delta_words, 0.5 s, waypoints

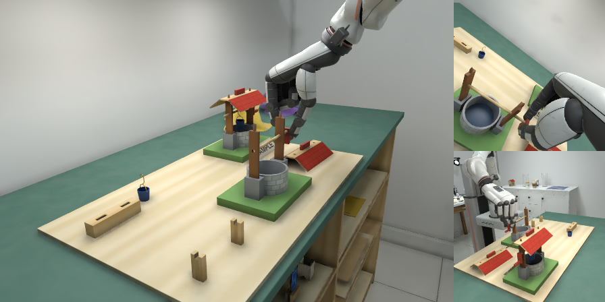R 131 226 767, -3 100 1, -84 -4 54, 1, tips 22 51 177, 23 82 178, 10 65 89, -14 61 79, -31 60 72. Base. Camera 361, -1 34 94, 100 2 0

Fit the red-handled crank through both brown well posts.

R left 13 down 1 near 21 tipaway 0 close 1t501507498i501494498m500500500r500500500l501500500 B500500500
